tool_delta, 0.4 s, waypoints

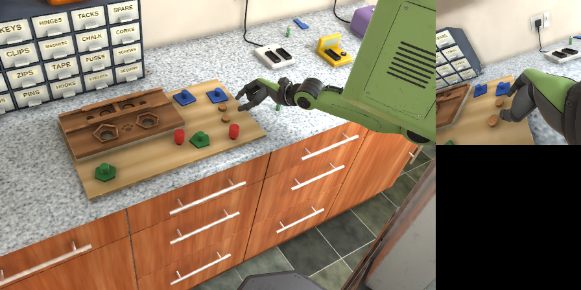R 128 753 924, -76 64 -8, -11 0 99, 21, tips 15 22 124, 15 73 125, 7 44 74, -10 40 66. Base. Camera 1722, 6 71 70, 100 -8 0

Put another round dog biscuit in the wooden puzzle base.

R509517533500500500499t500499500i500500500m500500500r500500499 B500500500
